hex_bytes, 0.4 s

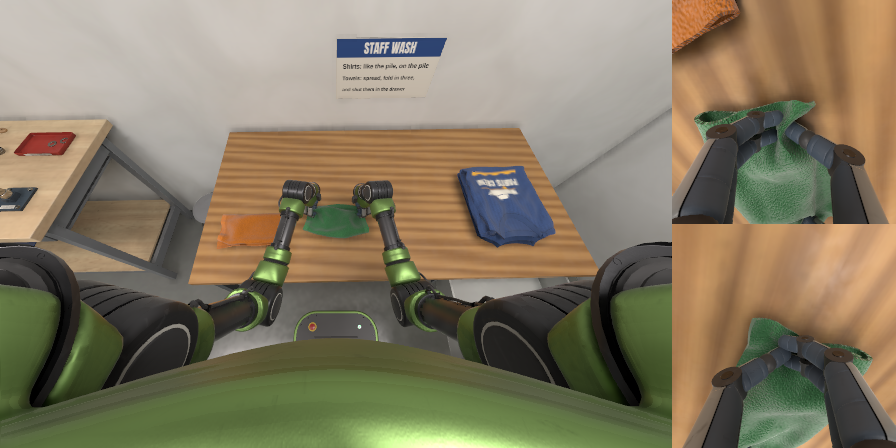R 103 821 474, 1 100 -3, 47 -3 -88, 0, tips 0 -1 140, 12 3 143, -12 5 144. L -96 819 482, 0 100 0, 39 0 92, 3, tips 0 9 141, 12 -9 144, -12 -12 144. Base. Head 0 63. Camera 1663, 0 89 45, 100 0 0

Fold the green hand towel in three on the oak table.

7FB7EE76581A80E783E6F80069B8A480091D86C80091987681083373E800800800FFF8008008008008008008008127F9800800800800800
